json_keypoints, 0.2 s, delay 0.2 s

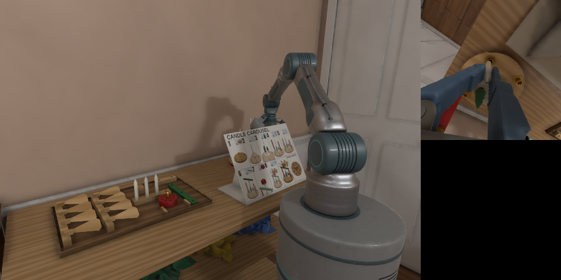R 616 -293 123, 0 0 -100, -44 90 0, 12. Base. Camera -388 686 507, 83 -49 -25, -51 -86 0
{"arm": {"points": [615.4, -293.8, 242.7, 622.8, -307.8, 122.6, 608.6, -278.7, 122.8]}, "base": [0.0, 0.0, 0.000]}

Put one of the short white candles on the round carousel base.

{"arm": {"points": [615.0, -291.5, 243.1, 619.8, -300.0, 123.1, 610.8, -281.6, 123.1]}}
